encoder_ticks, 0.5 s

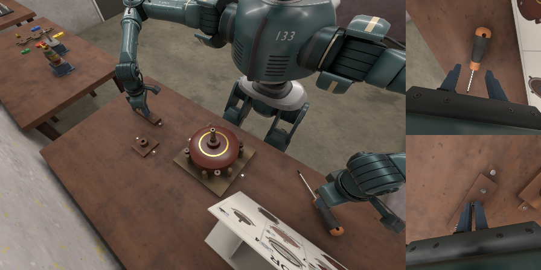R joints 106 75 -123 116 -94 73 -94, 376 -351 35, 0 -1 -100, 70 71 0, 8. L joints 119 86 -127 129 -92 89 97, 300 363 76, -10 6 -99, 81 -58 -12, 50. Torso joints 380. Base. Camera 604 220 623, -39 -41 -82, -64 77 -8
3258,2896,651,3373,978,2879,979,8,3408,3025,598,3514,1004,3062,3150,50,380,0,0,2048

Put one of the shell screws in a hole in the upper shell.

3281,2864,684,3386,1013,2920,968,0,3407,3025,598,3512,1005,3061,3149,50,380,0,0,2048
